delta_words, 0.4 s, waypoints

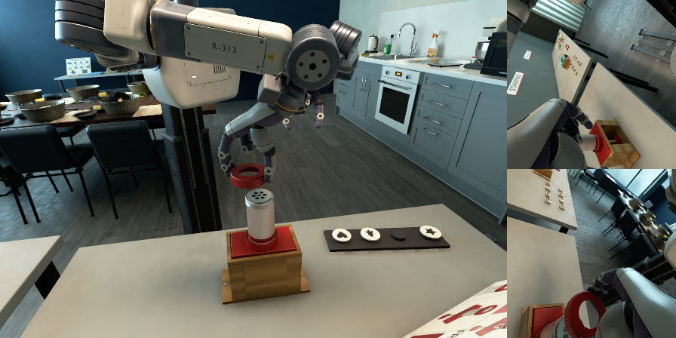R -22 227 432, -1 100 0, -88 -1 47, 61, tips 15 8 124, 24 84 126, 7 84 125, -10 43 56, -22 41 51. L 112 208 636, 1 89 -45, 100 0 3, 39, tips 15 -10 124, 15 -84 125, 6 -44 74, -10 -40 66, -22 -39 60. Base. Camera 509, -3 46 89, 100 6 0

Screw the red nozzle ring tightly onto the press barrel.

R right 18 down 22 near 8 ccw 7 close 15t502524497i498489499m501488497r500500500l501500500 L right 5 away 7 tipaway 0t500501500i500500500m500500500r500501500l501500499 B500500500
